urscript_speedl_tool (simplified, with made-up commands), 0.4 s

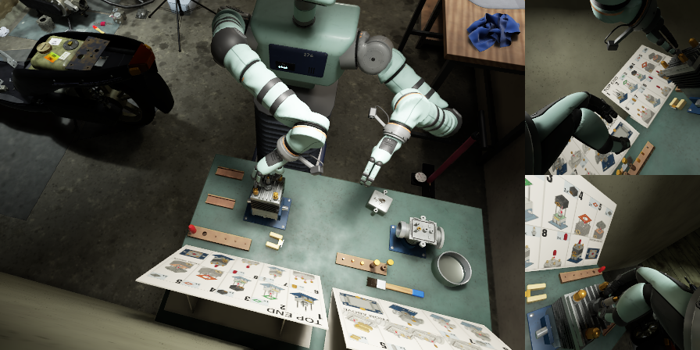R 8 747 374, -1 100 1, -97 0 -24, 20, tips 12 22 105, 21 54 105, 6 55 105. L 264 727 372, -23 90 -37, 46 43 78, 37, tips 12 -14 105, 17 -64 105, 4 -64 106. Base. Camera 969, -1 89 46, 100 1 0

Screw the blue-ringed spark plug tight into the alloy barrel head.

right: speedl(in_tool([0.001, 0.002, 0.001, 0.00, 0.01, -1.37]), a=5)
right: rq_move(193)
right: set_thumb([0.000, 0.002, 0.000])
right: set_index([0.000, 0.000, 0.000])
right: set_middle([-0.002, 0.002, 0.000])
left: speedl(in_tool([-0.001, 0.001, 0.000, 0.00, 0.00, 0.00]), a=5)
left: rq_move(138)
left: set_thumb([0.000, 0.000, 0.000])
left: set_index([0.000, 0.000, 0.000])
left: set_middle([0.000, 0.000, 0.000])
set_base([0.000, 0.000, 0.000])
